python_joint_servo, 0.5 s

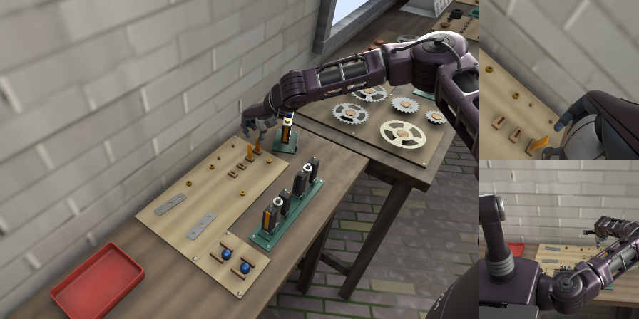R joints 104 51 -123 88 69 -41 53, 599 -266 970, -1 0 -100, 100 -2 -1, 14, tips 12 21 105, 13 58 105, 5 37 62, -8 34 55, -18 33 50. Torso joints 693. Base. Camera 223 276 1536, 44 -56 -70, -79 -62 1
arm.servo_j([1.818, 0.883, -2.150, 1.545, 1.208, -0.718, 0.923])
arm.gripper.move(0.014)
arm.move_thumb(0.012, 0.021, 0.105)
arm.move_index(0.013, 0.058, 0.105)
arm.move_middle(0.005, 0.037, 0.062)
arm.move_ring(-0.008, 0.034, 0.055)
arm.move_little(-0.018, 0.033, 0.050)
torso.move(0.693)
base.move(0.000, 0.000, 0.000)

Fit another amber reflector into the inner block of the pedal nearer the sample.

arm.servo_j([1.740, 0.841, -2.140, 1.426, 1.223, -0.650, 0.880])
arm.move_index(0.012, 0.057, 0.105)
arm.move_middle(0.005, 0.037, 0.061)
arm.move_ring(-0.008, 0.033, 0.055)
arm.move_little(-0.017, 0.033, 0.049)
